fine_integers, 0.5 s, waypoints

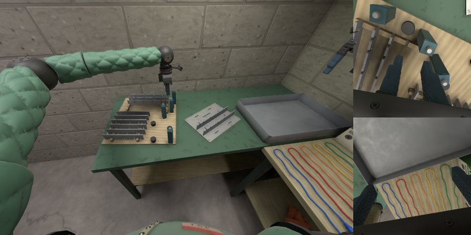R 624 -714 350, 0 0 -100, 0 -100 0, 110. L 793 30 158, 0 0 -100, -99 -16 0, 28. Base. Head -2 43. Camera 144 -8 560, 72 -2 -69, -3 -100 0
62362,-71399,34976,-31399,-2,11,11000,79334,2992,15836,23944,-20273,18,2777,0,0,0,-305,7588

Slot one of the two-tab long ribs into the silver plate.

62402,-71425,34990,-31413,1,27,11000,83823,15839,12907,22154,-22264,-47,2777,-2,0,0,-310,7587
